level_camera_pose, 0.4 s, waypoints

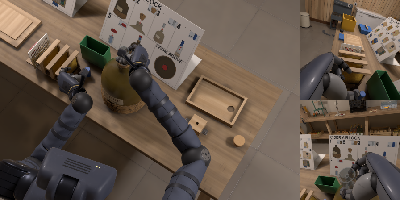R -51 1402 880, -58 70 42, 58 0 81, 22, tips 17 21 125, 15 71 125, 6 44 68, -10 41 60, -22 40 54. L -238 1541 889, 25 62 75, 95 0 -32, 26, tips 15 -18 124, 15 -75 125, 6 -43 74, -10 -40 66, -21 -39 60. Camera 1709, 3 89 45, 100 -3 0
R487851470442570542558500581022t500500500i500500500m500500500r500500500l500500500 L440885472525562575595500468026t500500500i500500500m500500500r500500500l500500500

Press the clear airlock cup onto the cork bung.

R489849469442570542558500581020t500501500i500499500r500500501l501500501 L441887473525562575595500468014t501490499i501509499m500500499r500500499l500500499
